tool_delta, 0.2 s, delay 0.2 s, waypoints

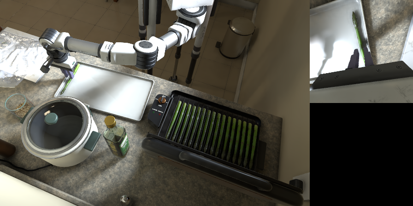R -380 808 601, -1 100 0, -96 -1 29, 16. Base. Camera 1756, 3 87 49, 100 -3 0

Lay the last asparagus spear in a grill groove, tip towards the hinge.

R503497508 B499500500
